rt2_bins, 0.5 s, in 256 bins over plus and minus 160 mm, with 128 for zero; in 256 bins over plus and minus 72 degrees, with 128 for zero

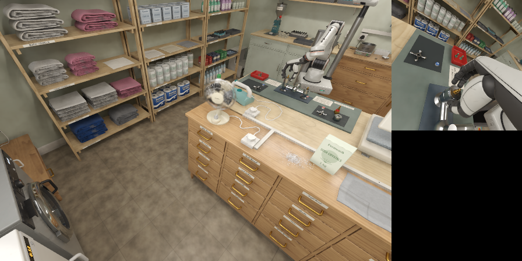R 512 -271 999, 0 0 -100, -65 -76 0, 50, tips 21 29 177, 34 100 179, 9 101 178, -15 60 81, -32 59 73. Base. Camera 2167 -426 1662, -69 -29 -66, -40 91 2

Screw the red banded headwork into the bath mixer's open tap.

0 134 140 176 128 128 138 146 128 129 128 128 129 128 128 129 128 129 125 136 129 126 134 128 128 128
